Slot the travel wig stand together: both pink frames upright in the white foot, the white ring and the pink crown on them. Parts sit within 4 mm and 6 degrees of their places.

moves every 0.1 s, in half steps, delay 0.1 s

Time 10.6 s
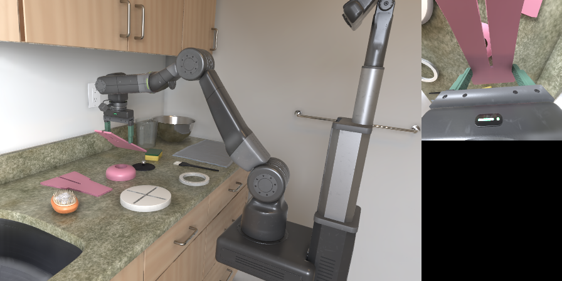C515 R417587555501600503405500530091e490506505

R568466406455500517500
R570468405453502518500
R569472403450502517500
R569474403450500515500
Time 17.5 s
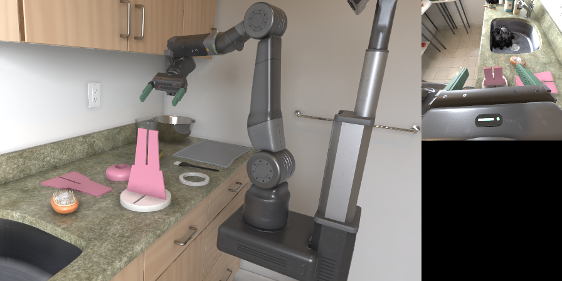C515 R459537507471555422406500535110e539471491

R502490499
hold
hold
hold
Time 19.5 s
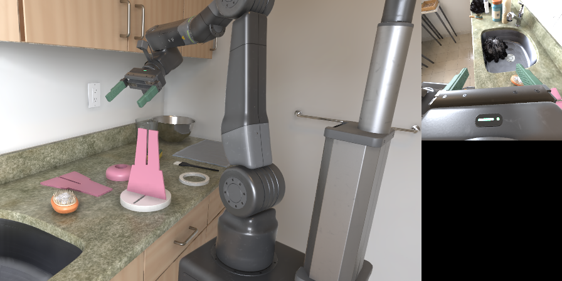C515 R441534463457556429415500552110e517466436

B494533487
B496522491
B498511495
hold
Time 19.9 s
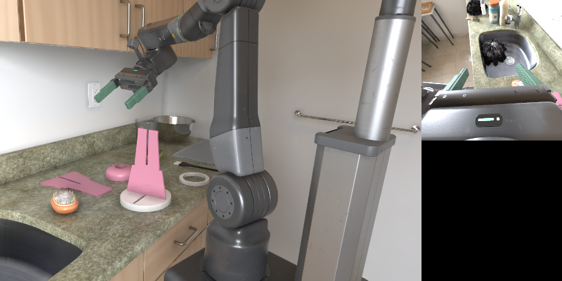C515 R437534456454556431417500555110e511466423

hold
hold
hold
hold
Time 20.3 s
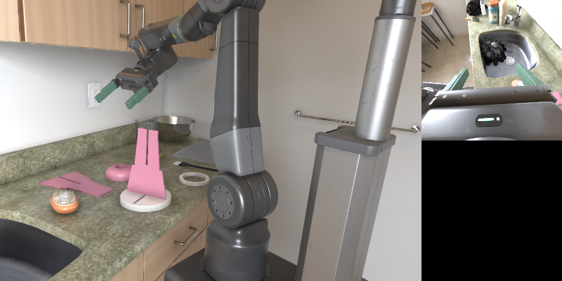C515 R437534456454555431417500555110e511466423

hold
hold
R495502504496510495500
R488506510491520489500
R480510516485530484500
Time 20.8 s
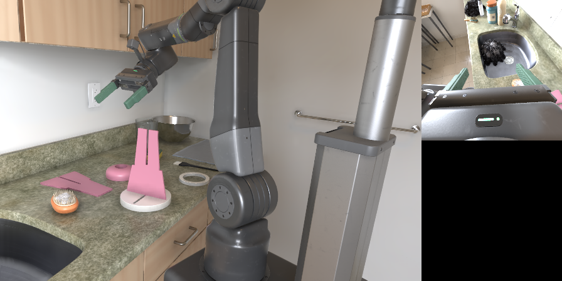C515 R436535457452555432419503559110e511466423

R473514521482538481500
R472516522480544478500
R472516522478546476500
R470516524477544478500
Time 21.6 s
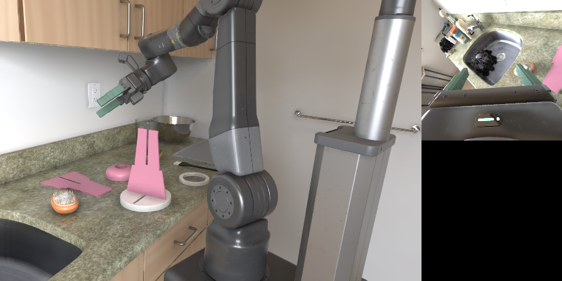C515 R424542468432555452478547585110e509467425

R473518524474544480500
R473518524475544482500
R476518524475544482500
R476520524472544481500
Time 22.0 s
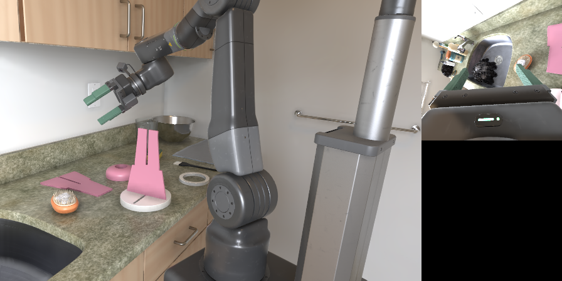C515 R418546472426557463508562578110e508467426

R476520524473544483500
R476522524473544483500
R477522526473544483500
R478522527473546483500
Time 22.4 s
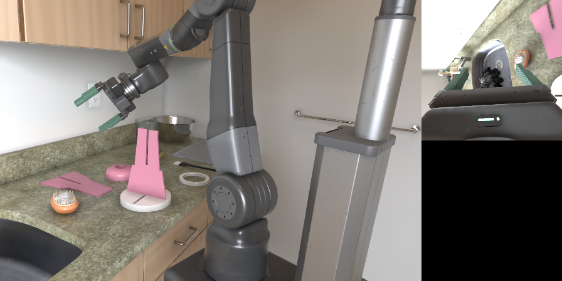C515 R413551478424560475539573556110e506468426

R479524525473546486500
R479524525473546486500
R480524526473544486500
R480526526473544488500
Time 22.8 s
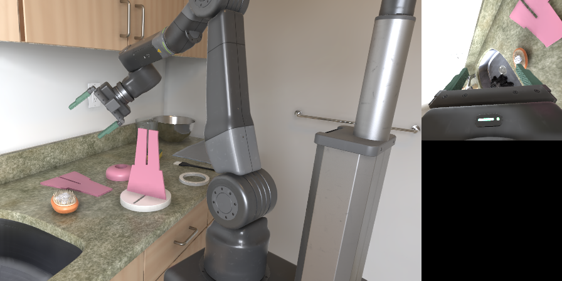C515 R408556484425565488562575524110e503468428

R480528526473546488500
R480528526474548490500
R483528527473548491500
R483530527474546493500
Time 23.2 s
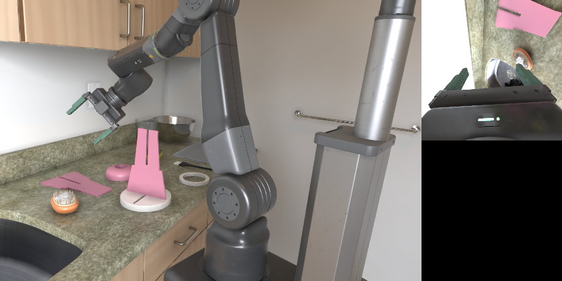C515 R404562490429570499569571486110e498470430

R483532527472546494500
R483534527473548496500
R486534527475548497500
R486534527473548498500
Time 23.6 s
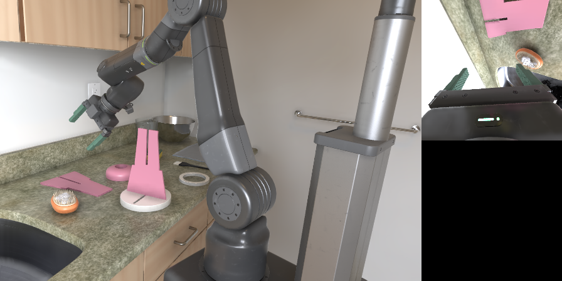C515 R400569496433574508561561450110e491472433

R486536527472548500500
R486538527473548501500
R487540526473546501500
R487540526473546504500
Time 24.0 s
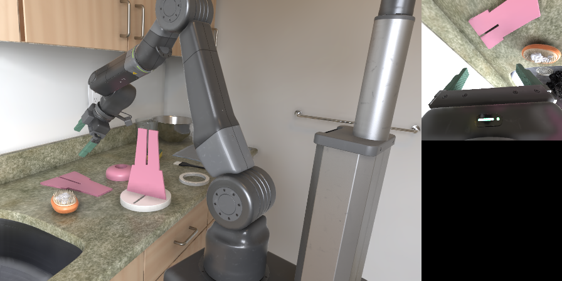C515 R396579503438577516535545418110e482477438

R488540527473548504500
R490544526473548504500
R489546524473548504500
R490546526473548504500
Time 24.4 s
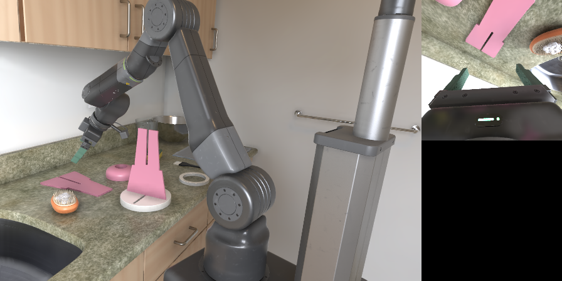C515 R393587508442579520507530405110e477481441

R490546526473546504500
R492548525474546506500
R492550525475546504500
R493556521478540505500
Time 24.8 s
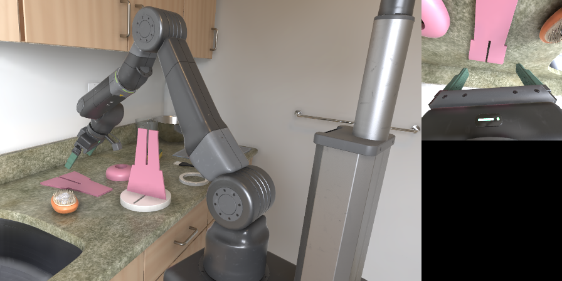C515 R391599514448582524469508405110e467489447

R495564517483532504500
R498566510491518502500
R501562502
R503538498
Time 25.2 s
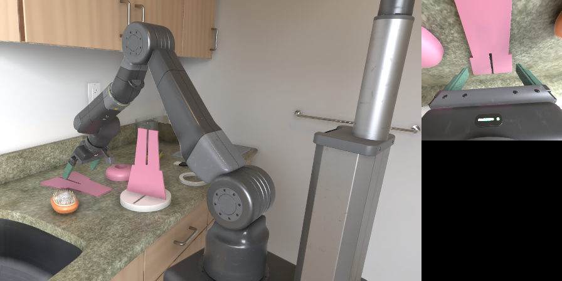C515 R389613517450583525455500411110e461497452

hold
hold
hold
hold
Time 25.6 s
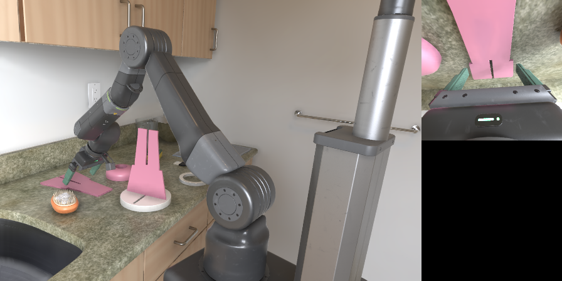C515 R390615517450583525455500410110e460498453

R500498500
hold
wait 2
R501508502500502500500
R501520502
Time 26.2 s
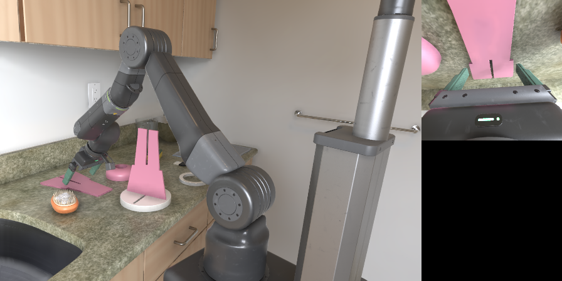C515 R390615517450583525455500411110e460498453

R501526502
R502520499
R502510499
hold
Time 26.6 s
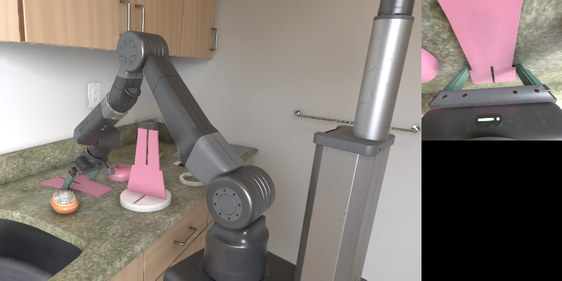C515 R389620517450583525455500411110e458501455

hold
R502498499500500500471
hold
hold
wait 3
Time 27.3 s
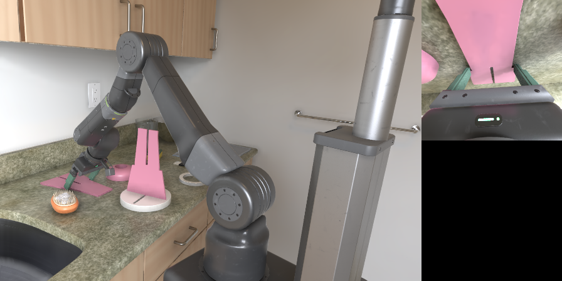C515 R389620517450583525455500411092e458501455

hold
hold
R503468500
R504434499503498500500
R510408497507488499500
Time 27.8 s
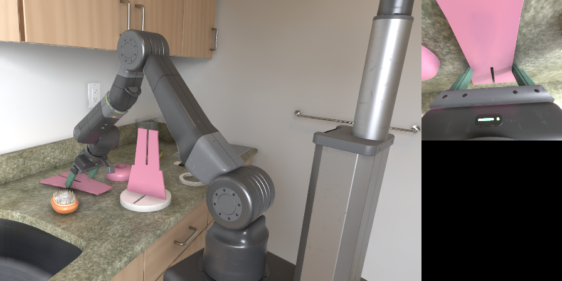C515 R389616517450583525455500411091e459500454

R519402495513476494500
R527402496519464492500
R531406493524458491500
R533410494527454492500
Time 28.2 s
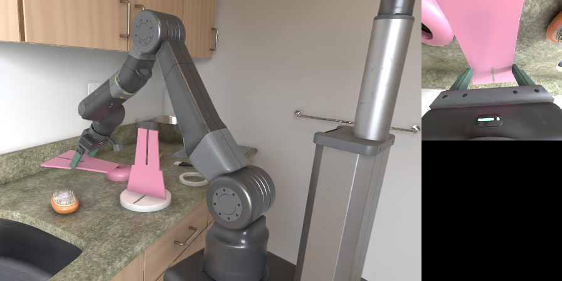C515 R394596516449582524474512404091e468489448

R535414493528454490500
R537418491528454493500
R537420488528456493500
R540422489531456493500
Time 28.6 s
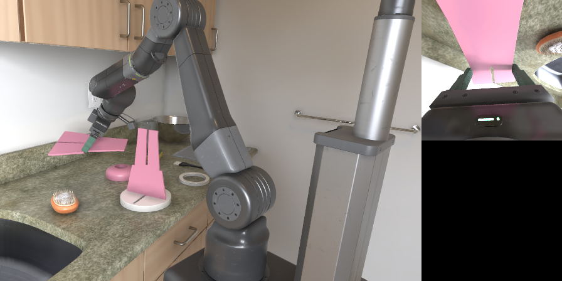C515 R401578515446581523508532406091e480480442

R543424486531456493500
R545428482532456495500
R546428481535458495500
R549428481536460497500
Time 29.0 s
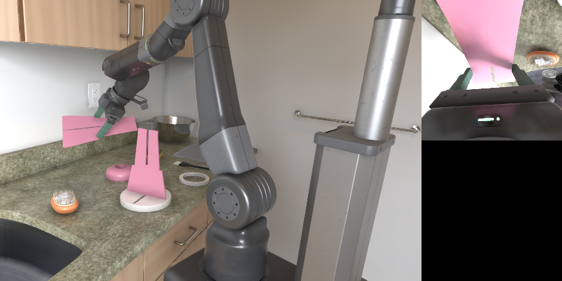C515 R410563512442578524538552423091e493472434

R552426482537460498500
R555428479537462498500
R557428478537462498500
R556428481539462497500
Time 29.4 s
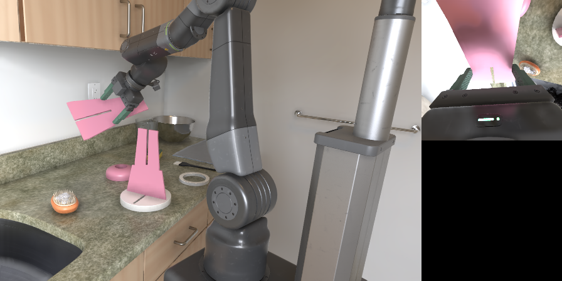C515 R422546507435571527559569458091e510466421

R556430483539464497500
R553434483540464496500
R550438483540464496500
R549444484539464494500
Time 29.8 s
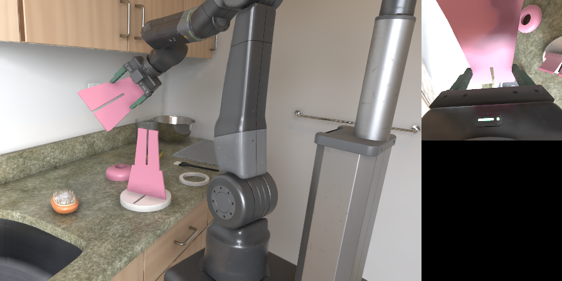C515 R432533504430565528566575492091e518465413

R547452485541464493500
R546458487542466492500
R544466485541466490500
R543472483541466490500
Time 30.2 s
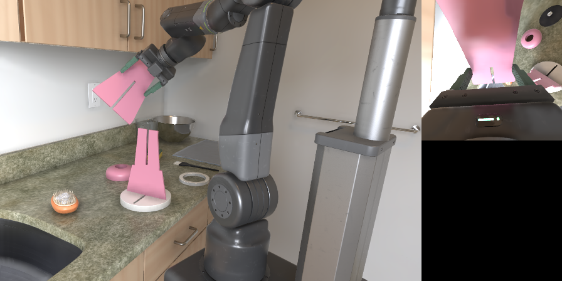C515 R442523501426561529567567531091e526465404

R542480485542466489500
R542486485541468488500
R540490483541468488500
R539496482541468488500
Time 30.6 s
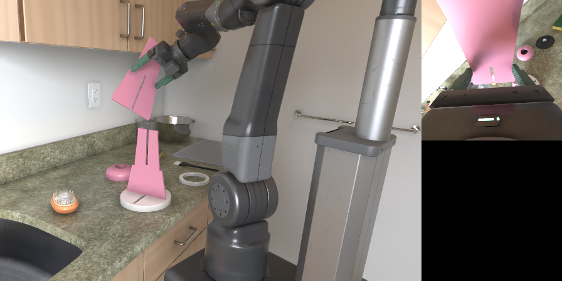C515 R451519498424558528560547565091e529465397

R539502482541470488500
R537506483541470488500
R535510483541470488500
R520520489537474488500
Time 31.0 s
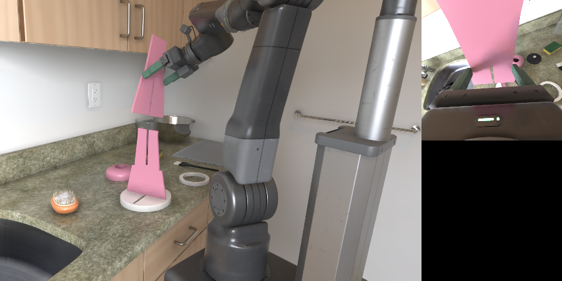C515 R460520494423557528545519587091e531466390

R502530496529480492500
R477538506516488495500
R463540512
R472526510
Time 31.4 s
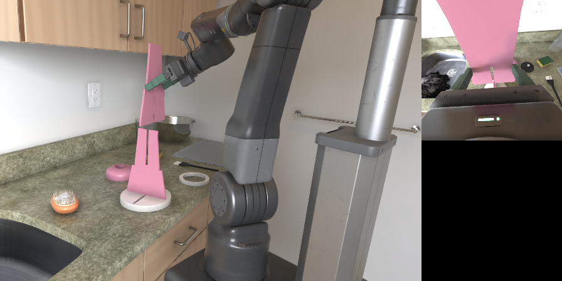C515 R457528494422556529535500594091e530466392

R490508503
hold
hold
R500512500501500502500
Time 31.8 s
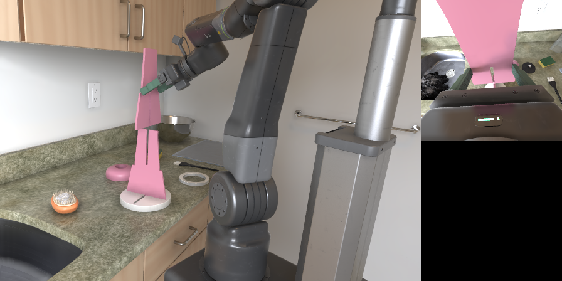C515 R456529495422556529535500594091e530465393

R499526498
R499540498501500502500
R500552500
R500574500
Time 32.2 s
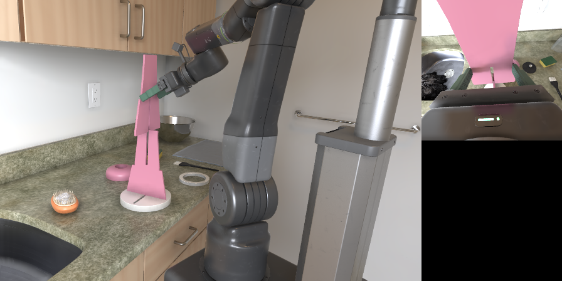C515 R456535494421555529535500594091e529465395

R499590498
R499598498
R500592500
R500572500
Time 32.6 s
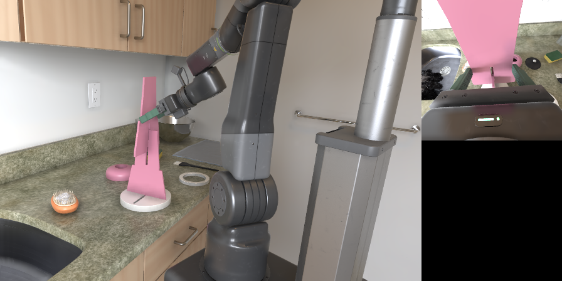C515 R456552494421554529535500594091e525464403

R500550497
R500534497
R500526497
R502516499
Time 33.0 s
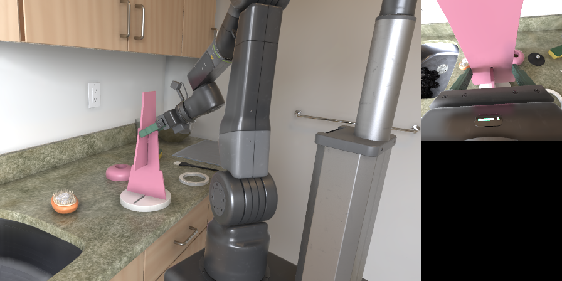C515 R456562494421554529535500594091e521465412

hold
hold
hold
R500532500
R500566500
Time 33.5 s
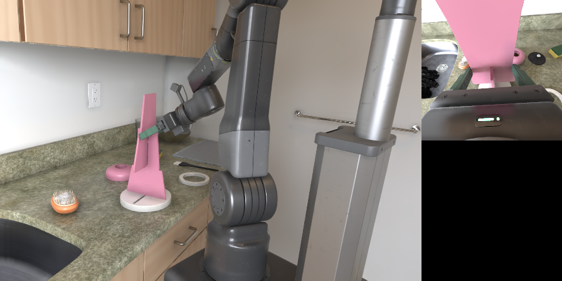C515 R456565494421554529535500594091e520465415

R500588500498500497500
R502590499
R502582496499498496500
R502568496
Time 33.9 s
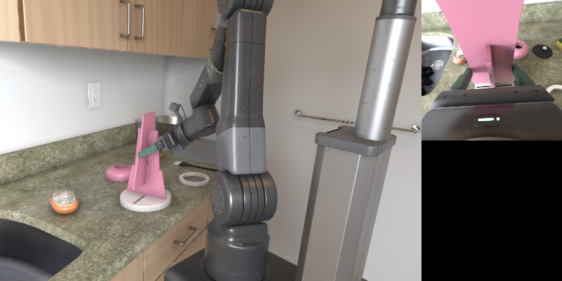C515 R456582495422555529534500594091e515468432

R500550497
R500536497499500498500
R500530497
R500526497
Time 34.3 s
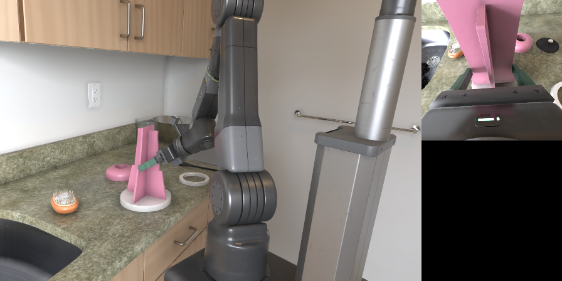C515 R456590494422556529535500594092e513470440

hold
hold
R502502499
hold
hold
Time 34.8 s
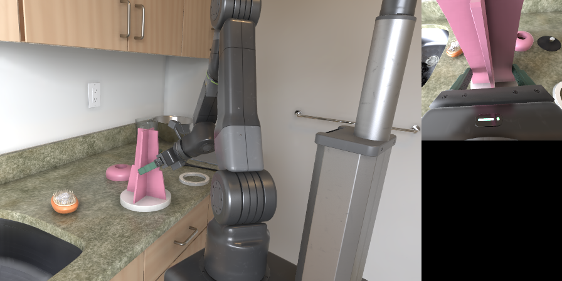C515 R456592494422555529534500594091e512471444

R500498500500500500500
hold
hold
hold
R499500498500500500519
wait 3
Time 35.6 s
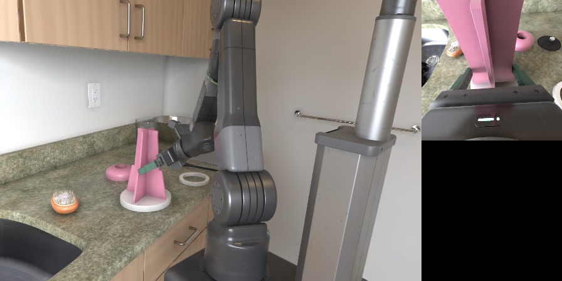C515 R456592495422556529534500594091e512471444

hold
R502498499
hold
hold
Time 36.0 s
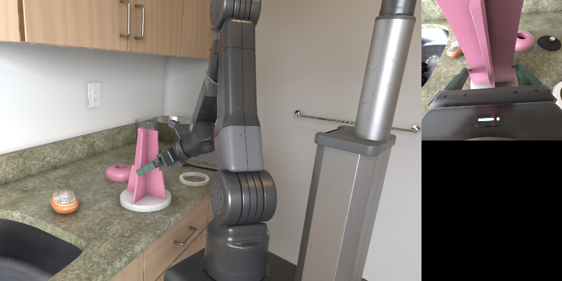C515 R456592495422556528534500594110e512471444

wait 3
R500502497
R499502496499500498500
hold
R499498498
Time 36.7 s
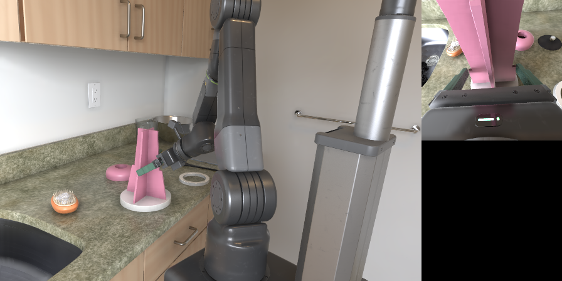C515 R456592494422556528534501594110e512471444

hold
R502498499
R517488492
R537474486500500500495
R556466486502498499500
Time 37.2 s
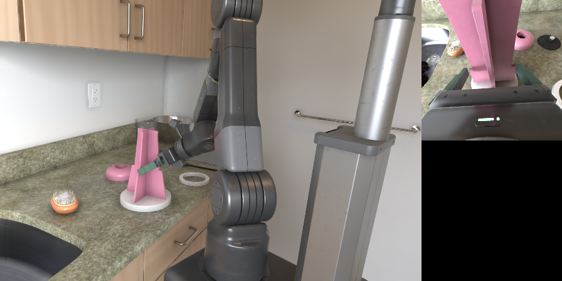C515 R458590494422556528534501594110e513471442

R564466497502492499480
R564480528502484499500
R560500559500474497467
R551518582500470497500
